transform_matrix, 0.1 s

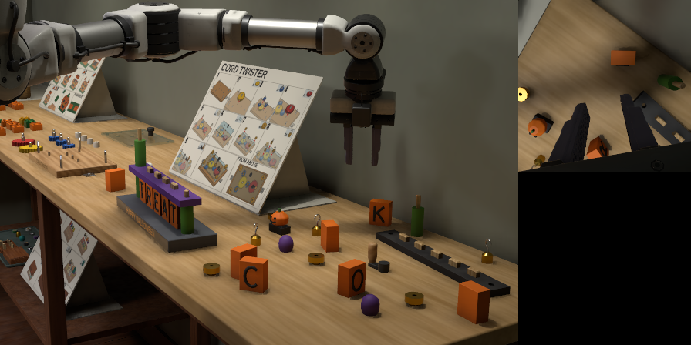R 881 -36 140, 15 16 -98, 74 -68 0, 35. Base. Camera 16 -1101 434, 51 83 -23, 86 -52 0
matrix: 0.660 0.736 0.149 0.881 0.718 -0.677 0.163 -0.036 0.221 -0.001 -0.975 0.140; gripper: 0.035
base: 0.000 0.000 0.000

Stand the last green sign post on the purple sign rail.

matrix: 0.846 0.491 0.208 0.910 0.477 -0.871 0.116 -0.073 0.239 0.001 -0.971 0.132
